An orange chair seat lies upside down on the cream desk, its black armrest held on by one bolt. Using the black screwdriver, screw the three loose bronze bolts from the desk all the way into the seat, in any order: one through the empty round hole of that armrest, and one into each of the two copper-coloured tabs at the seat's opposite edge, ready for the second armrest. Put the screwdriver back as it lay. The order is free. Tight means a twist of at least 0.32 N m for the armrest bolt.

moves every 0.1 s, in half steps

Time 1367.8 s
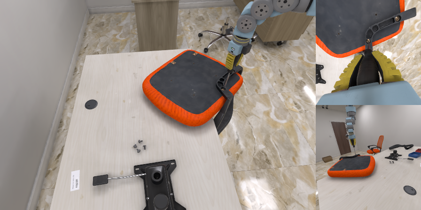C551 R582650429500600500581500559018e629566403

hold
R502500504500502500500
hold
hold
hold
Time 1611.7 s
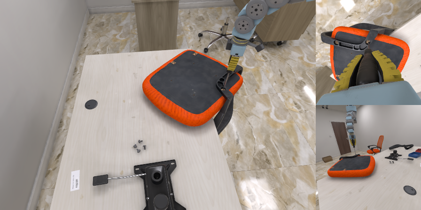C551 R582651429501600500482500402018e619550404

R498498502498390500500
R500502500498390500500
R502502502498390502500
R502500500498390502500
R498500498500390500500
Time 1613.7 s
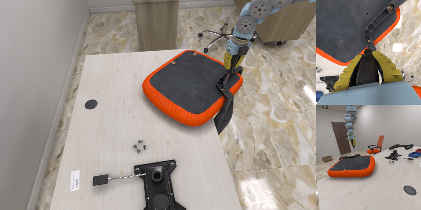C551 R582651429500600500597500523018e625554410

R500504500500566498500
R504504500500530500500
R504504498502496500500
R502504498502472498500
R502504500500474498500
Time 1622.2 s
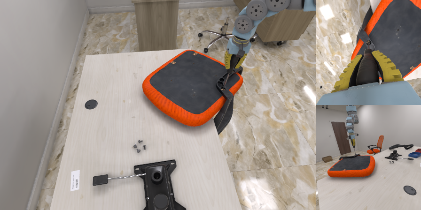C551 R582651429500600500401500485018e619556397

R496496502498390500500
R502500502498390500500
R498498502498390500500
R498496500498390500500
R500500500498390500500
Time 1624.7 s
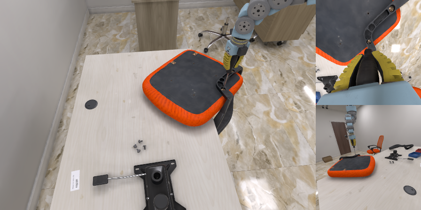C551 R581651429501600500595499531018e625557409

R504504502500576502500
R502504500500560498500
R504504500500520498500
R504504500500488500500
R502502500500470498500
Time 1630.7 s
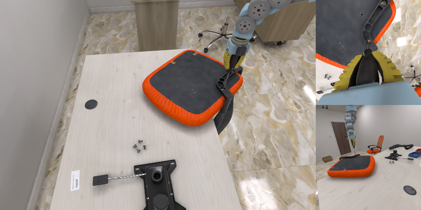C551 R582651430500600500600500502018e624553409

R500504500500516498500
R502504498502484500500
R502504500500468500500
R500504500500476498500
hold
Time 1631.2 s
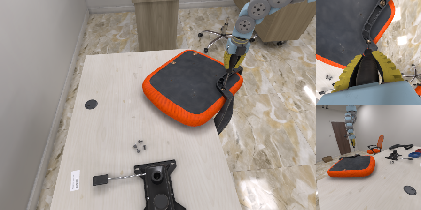C551 R582651430500600500600500508018e624555409

R500504498
hold
R504504500500494502500
R502504500500472500500
R500498500500452500500
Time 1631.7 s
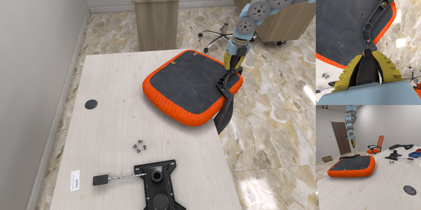C551 R582652429501600500598499518018e625555409

R498498500500466500500
R498500500500496500500
R498500502500542500500
R500500504500576500500
R500498502500556500500
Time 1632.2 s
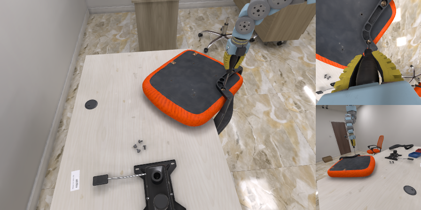C551 R582652430500600499600500502018e624555410

R500498500502516500500
R500498498502484500500
R500498500500470500500
R500498500500478500500
R498500500500492500500
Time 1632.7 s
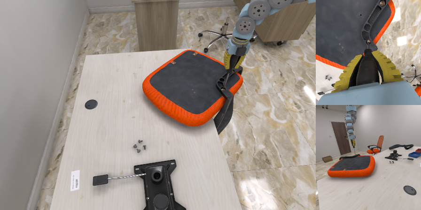C551 R582652430500600500600500508018e625555409

hold
hold
hold
hold
R500502500
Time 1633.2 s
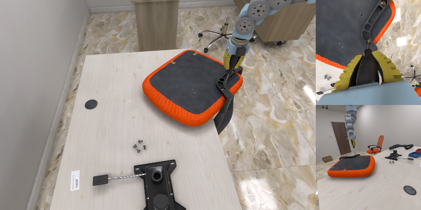C551 R582652429500600500600499509018e625555409

R500504500500508500500
R500504502500548500500
R500502502500592500500
R500502500502610500500
R500502500502614500500
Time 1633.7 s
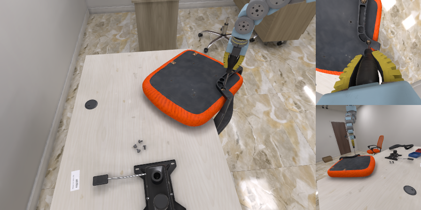C551 R582652430501600500588499453018e622554408

R504502502500614502500
R504502502500614502500
R502502498502614500500
R498502496502614498500
R500502498500616500500
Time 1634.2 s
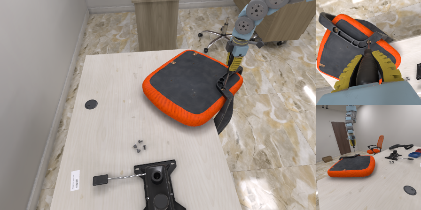C551 R582652430501600500499500400018e619552405

R502502500500616502500
R502502500500614502500
R500502500500614500500e501526474
R500502496502614500500
R500502498502614500500
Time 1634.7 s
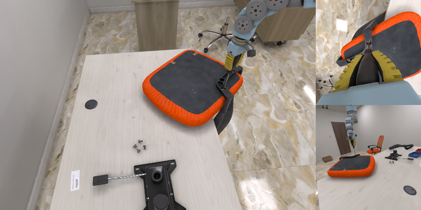C551 R583652430500600499415500447018e620556400

R500502498502612500500
R500502498502610500500
R498502498502610500500
R498502498502610500500
R498502498502606500500
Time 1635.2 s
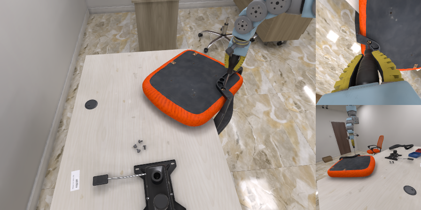C551 R583652429501600499418501557018e621563395

R498502498502604500500
R500502502500604500500
R500502502500604500500
R500502498502586500500
R502502498502542500500
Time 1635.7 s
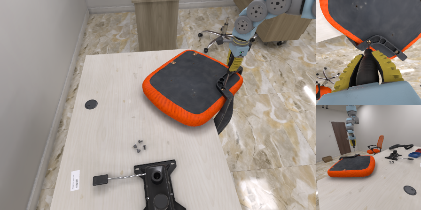C551 R582652429500600499492501600018e621563395

hold
R500502500500502498500
hold
hold
R502498500500486500500
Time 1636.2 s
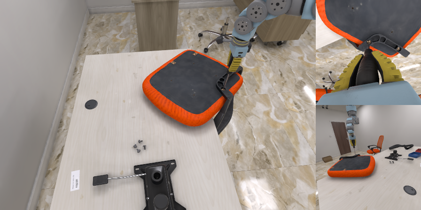C551 R582652429500600500503500600018e621563394

R502494500500474500500
R498490500500482498500
R498492500500486498500
R500496502500454500500
R500498502500416500500e500498500
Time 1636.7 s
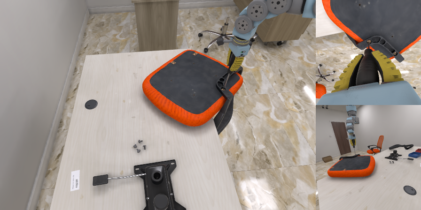C551 R583651429500600500476500597018e621562394

R498498500500398500500
R500500498500394500500
R498498500500394500500
R498500500500396498500
R498500504498394498500
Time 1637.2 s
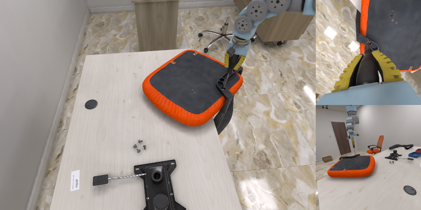C551 R582651429501600500405500532018e620560395

R498498502498390500500
R500498502498390500500
R496496498498390500500
R500498500500390500500
R502500502498390500500
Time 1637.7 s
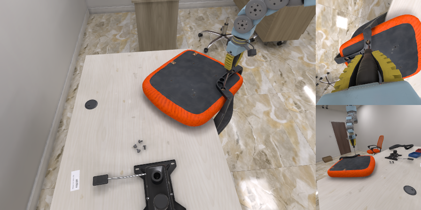C551 R582651429501600500426501432018e619553400

R496496502498388500500
R498498502498390500500
R500500500498390500500
R500498502498390500500
R500498502498390502500
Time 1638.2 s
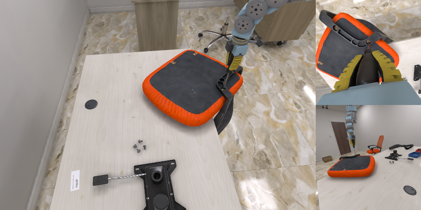C551 R582651430501600500524500403018e619551406

R500500502498390502500
R498502502498388500500
R498502498500390500500
R502500498500390502500e509500509
R502500502498390500500
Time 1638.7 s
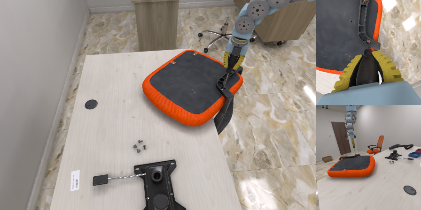C551 R581651429501600500593500464018e622552408

R500500502498424500500
R500502498500470502500
R496498500500494500500
hold
hold
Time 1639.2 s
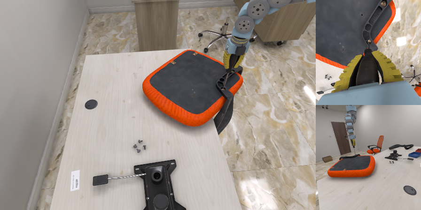C551 R581651430501600500600499509018e624555409

hold
hold
R502502500500506500500
hold
R502502498500476500500
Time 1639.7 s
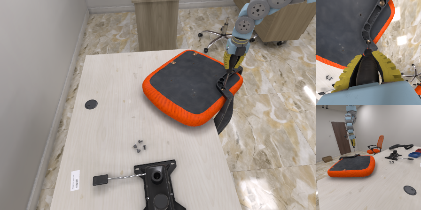C551 R582652430501600500600499507018e624555409

R500502498500446500500
R500504498500458500500
R504504498500494502500
R502502500500542502500
R500502502498576500500
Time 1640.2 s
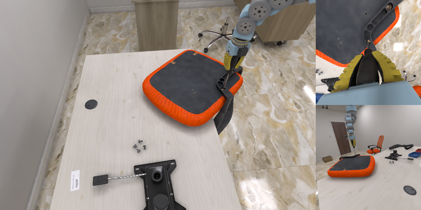C551 R582652429500600501598500518018e625554409

R498498500498556498500
R500498498500516500500
R500498498500486500500
R502498500498470500500
R500500500498478500500
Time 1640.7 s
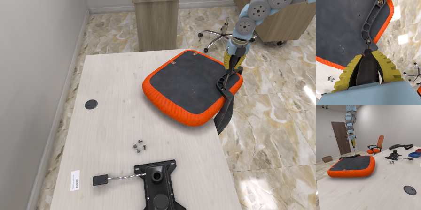C551 R582652429500600500600500506018e624554409

hold
hold
hold
R500502500
R500504498500508500500
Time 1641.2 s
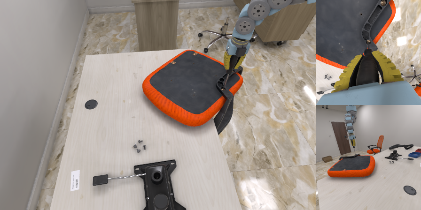C551 R582652429500600499600500509018e625555409

R500502500500548500500
R500502500500590500500
R500502500500610500500
R502502500500614500500
R502502500500616500500
